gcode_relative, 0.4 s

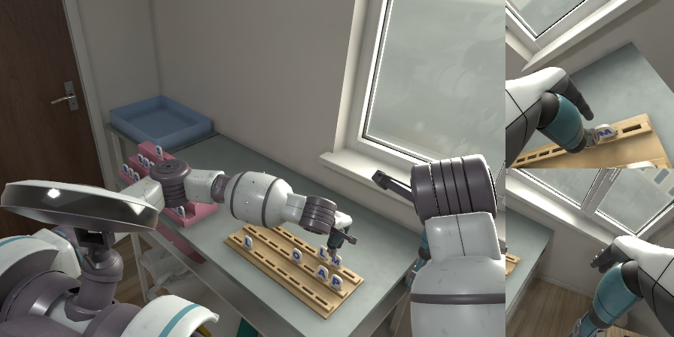R 379 -580 1247, 1 0 -100, 87 -50 1, 119, tips 21 -14 152, 30 130 154, 6 130 155. L 704 -359 918, 10 -1 -100, -98 15 -10, 8, tips 21 -38 153, 23 -78 155, 9 -54 93. Camera -183 -473 1738, 77 34 -53, 41 -91 1

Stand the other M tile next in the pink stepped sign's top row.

T1 G91 G1 X0.1 Y0.0 Z0.0
T2 G91 G1 X-1.8 Y-5.3 Z-1.2 A0.0 B0.4 C0.1 S7.8
